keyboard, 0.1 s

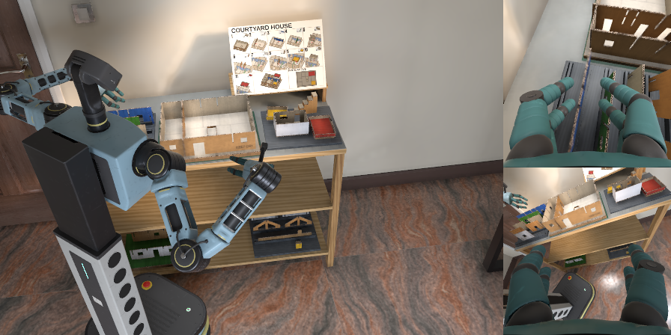R -45 1036 1206, -20 54 82, 95 32 3, 112, tips 19 -66 131, 19 66 131, -19 66 131, -19 -66 131. L -620 1144 1811, 63 76 19, 29 0 -96, 36, tips 19 26 131, 19 -26 131, -19 -26 131, -19 26 131. Base. Camera 1307, -3 65 76, 100 4 0

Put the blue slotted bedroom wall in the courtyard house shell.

L> a5 f1 w2 e1 l1
